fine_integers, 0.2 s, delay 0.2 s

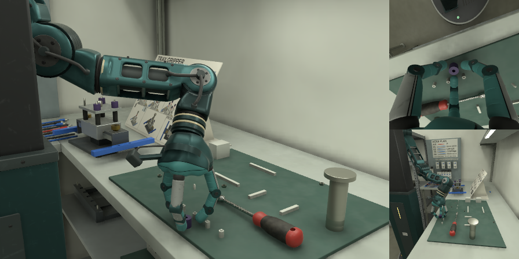R -168 -333 28, 0 0 -100, 66 -75 0, 34, tips 0 -25 152, 21 12 152, -22 13 153. Base. Camera -711 -3 361, 81 -52 -26, -54 -84 0
-16835,-33252,2821,-29411,-11027,-42,3360,0,-2539,15247,2141,1236,15243,-2182,1260,15258,0,0,0

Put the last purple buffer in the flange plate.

-16805,-33257,2348,-29405,-10990,-56,3068,0,-2239,15247,1941,1136,15243,-1878,1157,15255,-19,0,-1
